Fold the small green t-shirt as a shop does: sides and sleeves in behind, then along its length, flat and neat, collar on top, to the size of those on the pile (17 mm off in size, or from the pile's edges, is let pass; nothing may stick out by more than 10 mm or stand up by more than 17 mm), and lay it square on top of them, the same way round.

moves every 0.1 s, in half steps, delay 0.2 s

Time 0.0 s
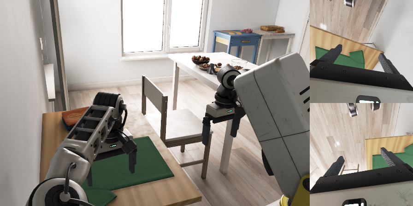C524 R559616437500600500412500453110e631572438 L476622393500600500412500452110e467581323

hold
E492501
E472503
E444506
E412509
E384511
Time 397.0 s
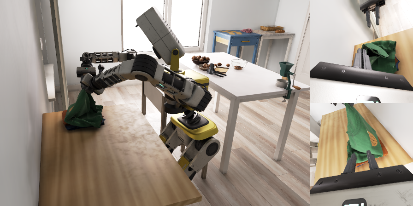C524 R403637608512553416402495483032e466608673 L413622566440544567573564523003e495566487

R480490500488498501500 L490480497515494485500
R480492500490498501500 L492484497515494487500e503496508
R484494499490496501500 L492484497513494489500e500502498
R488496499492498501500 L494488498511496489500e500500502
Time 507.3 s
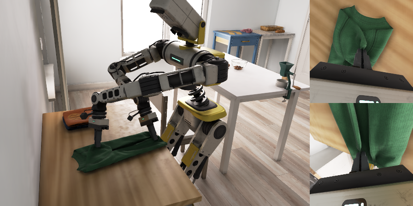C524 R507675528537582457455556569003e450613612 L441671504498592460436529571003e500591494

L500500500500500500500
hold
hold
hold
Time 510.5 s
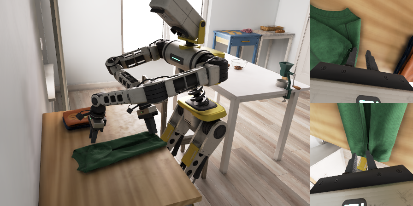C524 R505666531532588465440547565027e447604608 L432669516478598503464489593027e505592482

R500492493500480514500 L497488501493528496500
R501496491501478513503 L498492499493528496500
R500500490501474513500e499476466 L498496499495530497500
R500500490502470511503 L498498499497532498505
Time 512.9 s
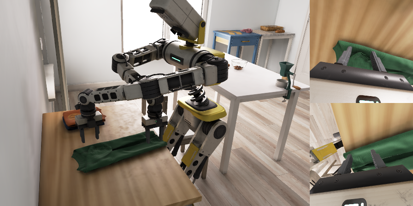C524 R506668513501600500412501453056e463589566 L431668511500600500586500550056e500594496

hold
R500524500 L499524502
R500546500 L499544504
R501544498 L501544503
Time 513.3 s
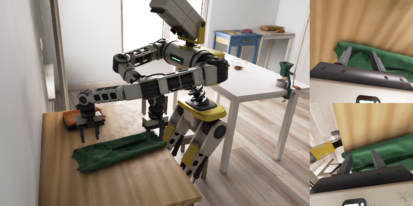C524 R506670513500600500413500451056e463590565 L431670511500600500588500548056e499595498

R500530500 L500530500
R500520500 L498520499
R500514500 L499512502
L500506500
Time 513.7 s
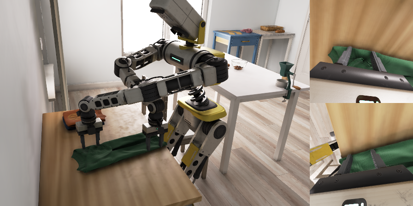C524 R506677513500600500413500451056e465595564 L431677512500600500588500548056e499600503

hold
L500506500
hold
hold
R500494500 L500494500
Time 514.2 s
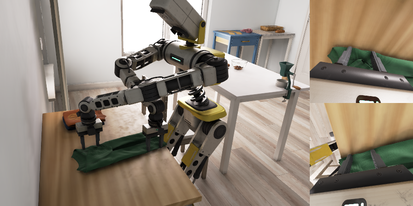C524 R506677513500600500413500451056e465595564 L431677512500600500588500548056e499600504

R497480501 L501480498
R491470503 L504470491
R481466507 L508466484
R474472509 L512472479
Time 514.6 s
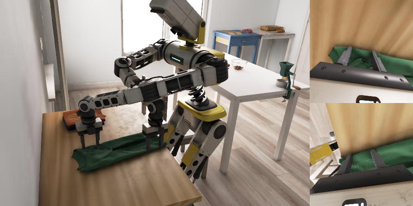C524 R506675513500600500413500451056e464592565 L431675512500600500588500548056e500598499

R468478512 L515478474
R459484514 L517482468
R453486516 L520486463
R449490518 L524490458
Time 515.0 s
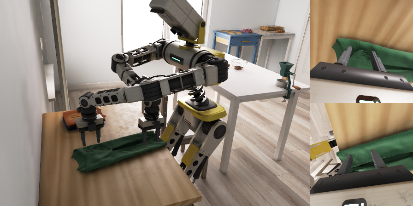C524 R500669515500600500413500451056e459589570 L434669506500600500588500548056e502593489

R444492518 L526492455
R442496518 L527496453
R443498520 L526498455e521486461
R445500521 L525500456
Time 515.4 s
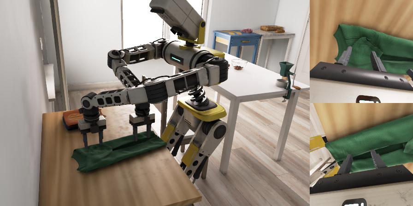C524 R488667519500600500413500451056e453586578 L440667497500600500588500548056e507591478

R448502520 L522502457
R449506518 L524506458
R450508517 L523508460
R453510516 L521510461
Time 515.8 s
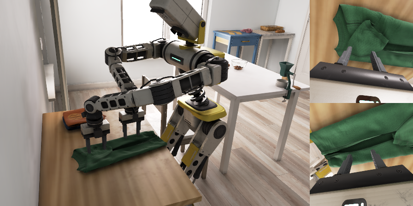C524 R476667523500600500413500451056e449585586 L445667487500600500588500548056e512589471

R455510516e492496519 L520510463
R458510515 L519510465
R463510511 L517510471
R478508507 L511508483
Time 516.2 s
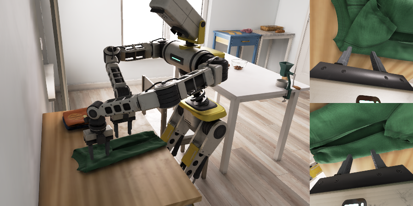C524 R466669527500600500413500451056e447585591 L449669479500600500588500548056e517590466

R493502503
hold
hold
R500516500 L497514501
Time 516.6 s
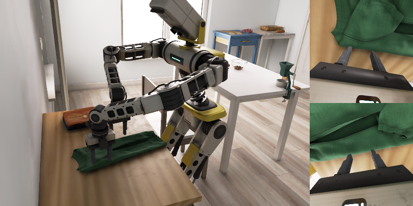C524 R462670528500600500413500451056e446586592 L452670476500600500588500548056e518590465

R499530502 L497528501
R499532502 L497532501
R500526500 L500528500
R502520501 L500520500
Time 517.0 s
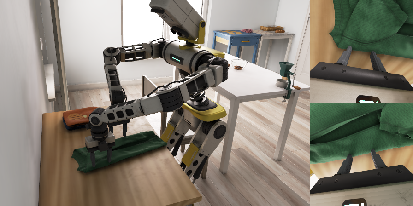C524 R461675528500600500413500451056e447589592 L451675476500600500588500548056e517593466

R500512500 L500512500
R500506500
hold
L500506500
